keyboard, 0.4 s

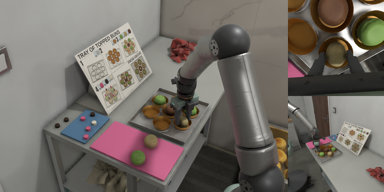R 165 823 956, 0 100 0, 86 0 51, 46. Base. Camera 863, 0 59 81, 100 0 0

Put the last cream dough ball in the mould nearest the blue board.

> a1 r4 z27
